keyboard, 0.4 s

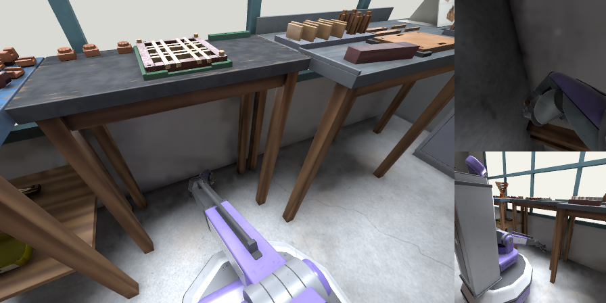R -95 944 739, 61 74 27, -41 0 91, 0, tips 15 38 122, 16 64 122, 7 32 70, -8 29 64, -17 31 56. Base. Camera 1000, 0 68 73, 100 0 0

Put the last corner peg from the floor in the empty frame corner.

> r1 B -67 4 0.0
